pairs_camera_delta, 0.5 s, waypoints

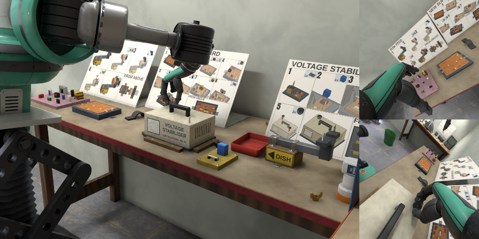R -26 -63 1325, -1 95 32, -81 -19 55, 18, tips 17 30 124, 23 63 125, 6 64 125, -10 42 56, -22 42 51. L -544 -280 1479, -1 95 32, -64 24 -73, 96, tips 15 12 123, 21 -106 124, 4 -106 125, -13 -107 122, -28 -104 102. Base. Camera 1192, 1 -95 -32

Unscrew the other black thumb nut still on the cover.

R: position x=-1 y=+1 z=+1 rotation rx=-0.1 ry=-19.7 rz=-6.2 grip=-15 thumb thumb_x=-3 thumb_y=+13 thumb_z=-4 index index_x=-1 index_y=-4 index_z=-1 middle middle_x=+0 middle_y=-6 middle_z=-3 ring ring_x=+0 ring_y=+1 ring_z=+0 little little_x=+1 little_y=-2 little_z=+1 | L: position x=+0 y=+1 z=+1 rotation rx=-0.1 ry=+0.0 rz=+0.0 | base forward=+0 left=+1 turn_left=+0.0
